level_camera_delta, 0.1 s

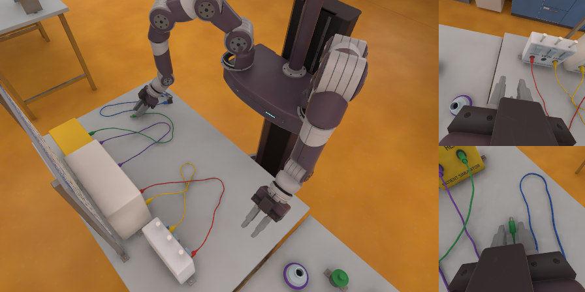R -357 936 883, -65 72 -24, -34 0 94, 28. L 107 781 282, -54 68 -50, -68 0 73, 28. Base. Camera 966, 2 80 59, 100 -2 0

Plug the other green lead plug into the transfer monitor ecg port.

R496509499500500500500 L500500500
